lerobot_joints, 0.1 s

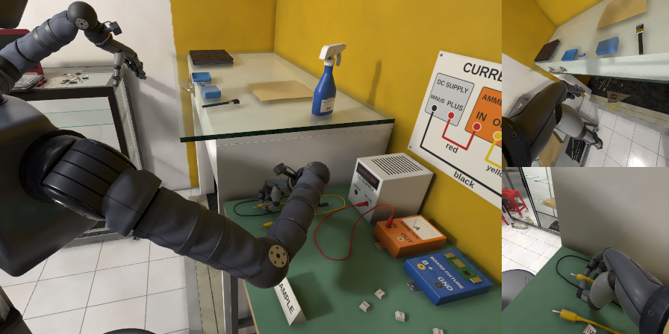R joints 30 48 -19 76 96 -87 -34, 501 -321 20, -36 33 -87, 68 74 0, 1, tips 19 33 107, 19 54 109, 7 45 64, -10 42 57, -22 41 52. L joints 100 49 -67 108 74 -97 54, 539 206 338, 0 0 -100, -100 0 0, 96, tips 15 12 123, 21 -106 124, 4 -106 125, -13 -107 122, -28 -104 102. Torso joints 702. Camera -150 -615 599, 76 39 -52, 47 -88 2
{"right_j1.pos": 30.3, "right_j2.pos": 48.2, "right_j3.pos": -19.1, "right_j4.pos": 76.3, "right_j5.pos": 96.0, "right_j6.pos": -86.7, "right_j7.pos": -33.8, "right_grip.pos": 1, "right_thumb_x.pos": 19.4, "right_thumb_y.pos": 33.3, "right_thumb_z.pos": 107.0, "right_index_x.pos": 18.7, "right_index_y.pos": 54.1, "right_index_z.pos": 108.9, "right_middle_x.pos": 6.8, "right_middle_y.pos": 45.0, "right_middle_z.pos": 63.5, "right_ring_x.pos": -9.8, "right_ring_y.pos": 42.1, "right_ring_z.pos": 56.9, "right_little_x.pos": -21.8, "right_little_y.pos": 41.4, "right_little_z.pos": 51.7, "left_j1.pos": 99.7, "left_j2.pos": 48.6, "left_j3.pos": -66.6, "left_j4.pos": 107.6, "left_j5.pos": 73.7, "left_j6.pos": -97.3, "left_j7.pos": 54.3, "left_grip.pos": 100, "left_thumb_x.pos": 15.1, "left_thumb_y.pos": 12.0, "left_thumb_z.pos": 123.1, "left_index_x.pos": 21.1, "left_index_y.pos": -105.7, "left_index_z.pos": 124.2, "left_middle_x.pos": 4.0, "left_middle_y.pos": -106.2, "left_middle_z.pos": 125.3, "left_ring_x.pos": -12.5, "left_ring_y.pos": -106.9, "left_ring_z.pos": 121.5, "left_little_x.pos": -28.1, "left_little_y.pos": -104.4, "left_little_z.pos": 102.2, "t1.pos": 702.0}

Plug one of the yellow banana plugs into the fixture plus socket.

{"right_j1.pos": 33.1, "right_j2.pos": 50.8, "right_j3.pos": -18.1, "right_j4.pos": 77.7, "right_j5.pos": 94.8, "right_j6.pos": -87.4, "right_j7.pos": -32.1, "right_grip.pos": 0, "right_thumb_x.pos": 18.4, "right_thumb_y.pos": 42.8, "right_thumb_z.pos": 102.0, "right_index_x.pos": 21.2, "right_index_y.pos": 41.5, "right_index_z.pos": 101.9, "right_middle_x.pos": 6.8, "right_middle_y.pos": 45.1, "right_middle_z.pos": 62.8, "right_ring_x.pos": -9.9, "right_ring_y.pos": 42.5, "right_ring_z.pos": 56.8, "right_little_x.pos": -21.8, "right_little_y.pos": 42.3, "right_little_z.pos": 50.7, "left_j1.pos": 99.6, "left_j2.pos": 48.6, "left_j3.pos": -66.7, "left_j4.pos": 107.5, "left_j5.pos": 73.6, "left_j6.pos": -97.2, "left_j7.pos": 54.3, "left_grip.pos": 100, "left_thumb_x.pos": 15.1, "left_thumb_y.pos": 12.0, "left_thumb_z.pos": 123.1, "left_index_x.pos": 21.1, "left_index_y.pos": -105.7, "left_index_z.pos": 124.2, "left_middle_x.pos": 4.0, "left_middle_y.pos": -106.2, "left_middle_z.pos": 125.3, "left_ring_x.pos": -12.5, "left_ring_y.pos": -106.9, "left_ring_z.pos": 121.5, "left_little_x.pos": -28.1, "left_little_y.pos": -104.4, "left_little_z.pos": 102.2, "t1.pos": 702.4}
